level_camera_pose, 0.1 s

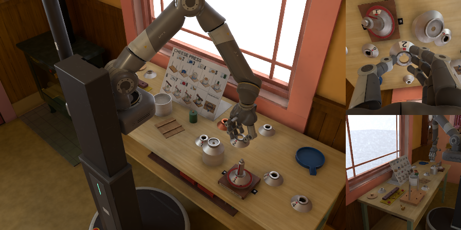R 258 1036 1070, -2 100 4, -59 -5 80, 36, tips 0 -28 175, 30 23 177, 0 31 178, -30 23 177. Base. Camera 1219, -3 64 76, 100 5 0
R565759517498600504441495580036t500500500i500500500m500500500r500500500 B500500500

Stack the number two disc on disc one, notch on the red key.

R563752504497600503434496575021t500508498i500499500m500489497r500499499
